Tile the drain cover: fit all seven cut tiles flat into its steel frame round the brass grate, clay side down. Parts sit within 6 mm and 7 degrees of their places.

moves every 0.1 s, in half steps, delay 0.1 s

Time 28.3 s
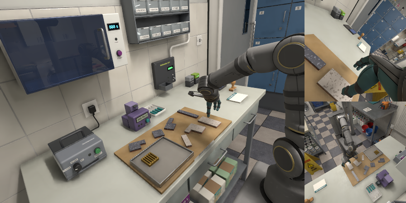C525 R563606431496599512571494570062t513501604i518576606m504576605e584525346

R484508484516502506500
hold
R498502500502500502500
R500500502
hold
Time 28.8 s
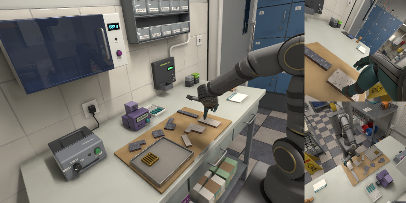C525 R559607429492596525572488568061t513502604i518576606m504576605e584524343

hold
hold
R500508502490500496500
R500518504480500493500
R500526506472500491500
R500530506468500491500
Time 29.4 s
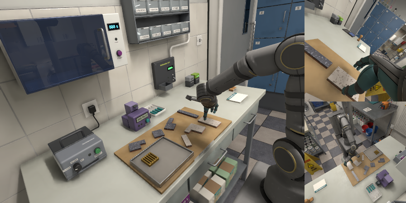C525 R559609429494598518572492569061t513502604i518576606m504576605e584525345

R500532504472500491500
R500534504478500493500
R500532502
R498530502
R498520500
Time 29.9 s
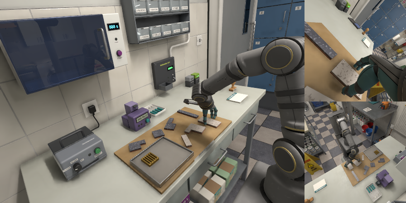C525 R559617429500600500572500570061t513502604i518576606m504576605e583528355

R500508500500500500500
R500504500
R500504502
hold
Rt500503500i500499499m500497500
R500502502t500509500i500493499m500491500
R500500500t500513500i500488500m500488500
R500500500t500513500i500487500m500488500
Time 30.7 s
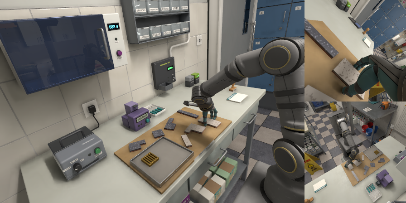C525 R559618429500600501572499570058t513504604i518573605m503575605e582528357

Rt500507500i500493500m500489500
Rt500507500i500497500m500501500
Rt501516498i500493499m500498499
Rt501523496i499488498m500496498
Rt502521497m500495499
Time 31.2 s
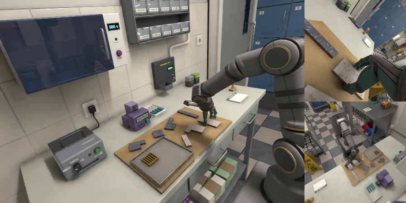C525 R559618429500600500572500570045t512510604i518567605m504568605e582528356

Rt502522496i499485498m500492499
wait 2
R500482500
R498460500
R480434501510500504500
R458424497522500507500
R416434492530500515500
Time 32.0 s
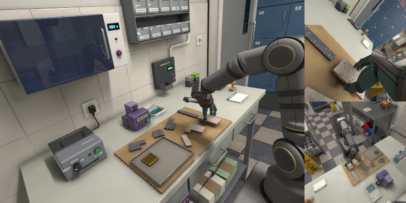C525 R558612429499600502572499570045t513510604i517567605m503568605e583527353

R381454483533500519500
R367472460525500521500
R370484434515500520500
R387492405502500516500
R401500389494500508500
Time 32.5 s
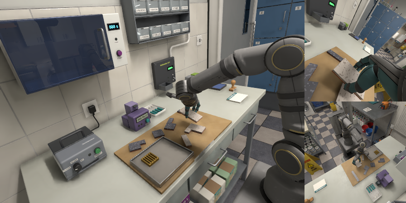C525 R532601423486596523573494569045t513510604i517567605m503568605e579526349

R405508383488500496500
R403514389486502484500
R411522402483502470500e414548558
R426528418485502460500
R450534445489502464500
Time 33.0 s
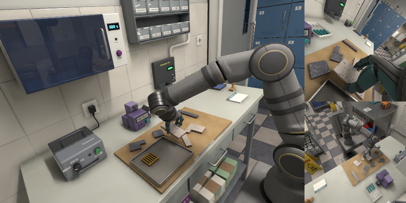C525 R509603397492598516573495568045t513510604i517567605m503568605e567531354

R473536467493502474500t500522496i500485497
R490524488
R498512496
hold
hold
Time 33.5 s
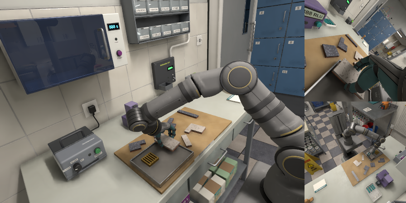C525 R503610389510599510572486568045t512510604i517567605m503568605e554540360

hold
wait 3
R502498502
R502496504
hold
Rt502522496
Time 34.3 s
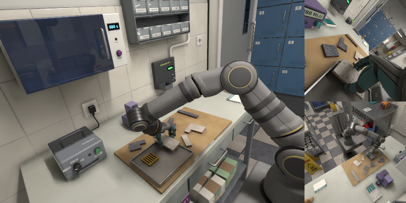C525 R503610389510599510572486568045t512510604i518567605m503568605e555540360

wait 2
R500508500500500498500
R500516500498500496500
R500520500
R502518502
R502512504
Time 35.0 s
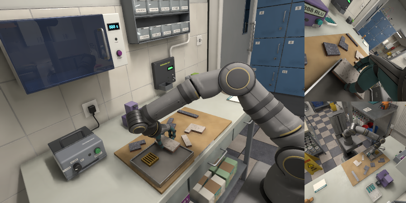C525 R503612389512599509572485568045t512510604i518567605m503568605e553541360

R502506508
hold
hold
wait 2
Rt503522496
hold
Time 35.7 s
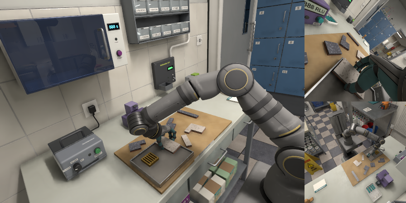C525 R503614390512599509572485568045t512510604i518567605m503568605e553542361

hold
Rt501511499i500493499m500496499
R500496500t499500500i500500501m500501500
Rt499499500i500501500
R500492502t499499500i500501500m500502500
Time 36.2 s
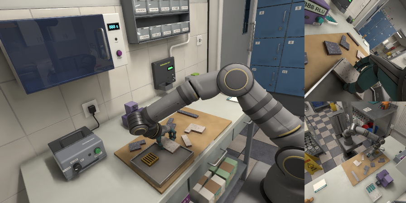C525 R503614390512599509572485568046t513509605i518568605m503568605e553542361

R502484502t500499500i500502500m500502500
R502474502t500498500i500503500m500503500
R506460502502496508500t500495500i500505500m500505500
R512452504502490516500t500496500
R522454507505476528500t500498500i500503500
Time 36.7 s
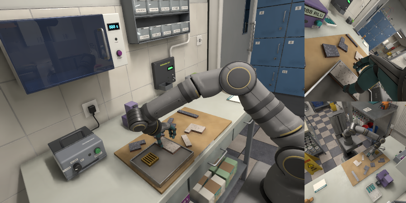C525 R503609390510599510572486568054t512506605i518572606m503572605e555540359

R528466515507464534500
R521478531511452530500
R507486548513444520500
R494492564512438506500
R496498566510436494500
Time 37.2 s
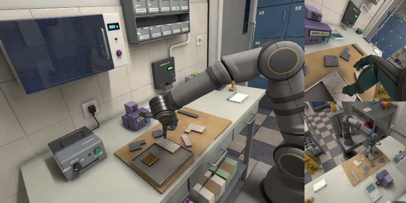C525 R506602395485598515550494586058t512504605i518574606m503575605e573527348

R517504548504438484500
R545510521497440478500
R570516490491450476500
R579520470487460476500
R569518464485470480500
